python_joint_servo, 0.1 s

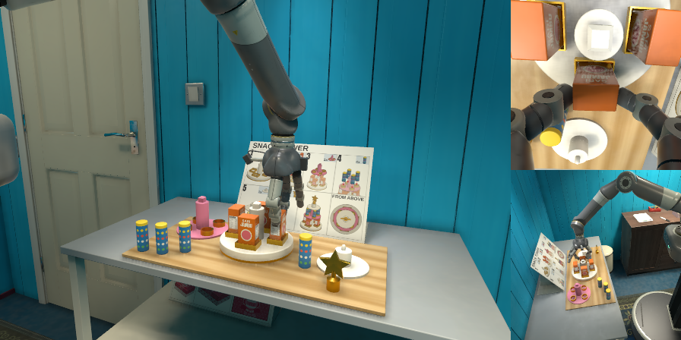R joints 12 60 9 76 -23 51 -32, 721 -61 117, 2 3 -100, 95 31 3, 42, tips 0 -35 176, 30 104 172, 0 30 178, -30 104 172. Torso joints 857. Camera 38 -522 393, 77 61 -19, 62 -78 1
arm.servo_j([0.207, 1.052, 0.164, 1.320, -0.395, 0.890, -0.558])
arm.gripper.move(0.042)
arm.move_thumb(0.000, -0.035, 0.176)
arm.move_index(0.030, 0.104, 0.172)
arm.move_middle(0.000, 0.030, 0.178)
arm.move_ring(-0.030, 0.104, 0.172)
torso.move(0.857)

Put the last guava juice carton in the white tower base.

arm.servo_j([0.207, 1.050, 0.165, 1.321, -0.395, 0.891, -0.559])
arm.gripper.move(0.040)
arm.move_ring(-0.030, 0.103, 0.172)
